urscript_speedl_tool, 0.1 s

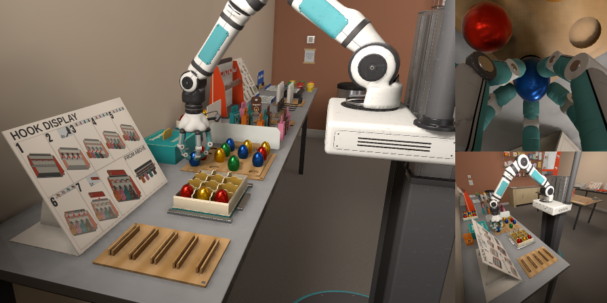R -110 414 1197, 0 100 0, -29 0 -96, 32, tips 0 -23 147, 22 -7 147, 14 20 147, -15 20 147, -23 -7 146. Base. Camera 467, 0 32 95, 100 -1 0

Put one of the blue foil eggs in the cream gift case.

speedl(in_tool([-0.002, 0.000, -0.079, 0.00, 0.00, 0.00]), a=5)
rq_move(226)
set_thumb([0.000, 0.013, 0.002])
set_index([0.000, 0.000, 0.000])
set_middle([0.000, 0.000, 0.000])
set_ring([0.000, 0.000, 0.000])
set_little([0.000, 0.000, 0.000])
set_base([0.000, 0.000, 0.00])
